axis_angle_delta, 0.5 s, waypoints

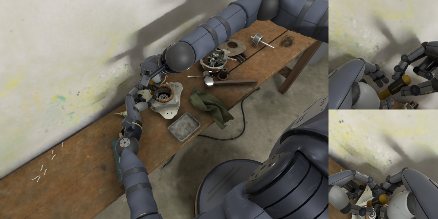R 530 138 192, 3 1 -100, 100 1 3, 14, tips 15 32 124, 23 61 125, 6 61 125, -10 43 56, -22 41 51. L 537 143 149, 6 -100 -7, -100 -5 -3, 29, tips 15 -25 124, 24 -69 125, 6 -69 125, -10 -40 66, -21 -39 59. Base. Camera 137 405 783, 41 -33 -85, -66 -75 -3

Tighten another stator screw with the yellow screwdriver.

right position: 0.2 0.0 0.0; rotation: 0.02 0.00 -1.00 46.2; gripper: 0.0; thumb: 0.1 1.0 -0.3; index: -0.1 -0.4 -0.1; middle: 0.1 -0.4 -0.1; ring: 0.0 -0.1 0.1; little: 0.1 0.0 0.0
left position: 0.0 0.0 0.0; gripper: 2.9; thumb: 0.0 0.0 0.0; index: 0.0 0.0 0.0; middle: 0.0 0.0 0.0; ring: 0.0 0.0 0.0; little: 0.0 0.0 0.0
base: 0.0 0.0 0.0
